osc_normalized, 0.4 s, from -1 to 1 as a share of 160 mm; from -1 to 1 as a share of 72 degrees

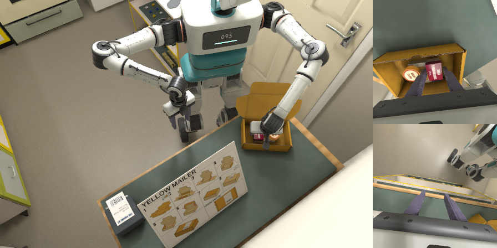R 379 -252 955, 0 0 -100, -41 91 0, 62. L 461 108 851, -30 8 -95, -26 -96 0, 55. Base. Camera 951 -313 1961, -48 7 -87, 20 98 -3

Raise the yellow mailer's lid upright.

[-0.034, 0.694, 0.223, 0.051, -0.043, 0.193, -0.39, 0.013, 0.011, 0.352, 0.000, -0.002, 0.013, 0.24, 0.000, 0.000, 0.000]
